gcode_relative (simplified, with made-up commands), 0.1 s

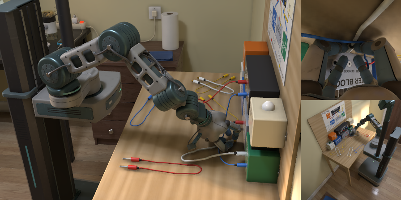R 625 -80 806, 47 51 -73, -18 86 49, 23, tips 0 -21 157, 21 0 157, 0 21 157, -21 0 157. Base. Camera 677 -1212 1551, -24 85 -47, 97 25 -5

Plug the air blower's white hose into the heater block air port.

G91 G1 X-0.1 Y0.0 Z-0.4 A0.0 B0.0 C0.0 S15.7
M100 (thumb) 0.0 7.4 -2.8
M100 (index) -10.5 0.0 -4.9
M100 (middle) 0.0 -7.1 -4.5
M100 (ring) 7.5 0.0 -4.0
